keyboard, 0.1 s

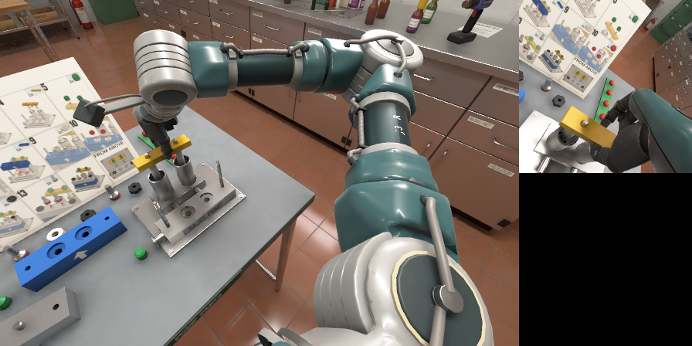R -202 337 365, 0 100 0, -68 0 74, 14, tips 17 27 124, 17 68 126, 6 45 63, -10 43 56, -22 41 51. Base. Head -47 49. Camera 1346, 0 75 66, 100 0 0

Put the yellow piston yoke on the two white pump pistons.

> z4 thumb 0 -4 0 index 0 3 0 middle 0 -1 2 ring 0 -1 1
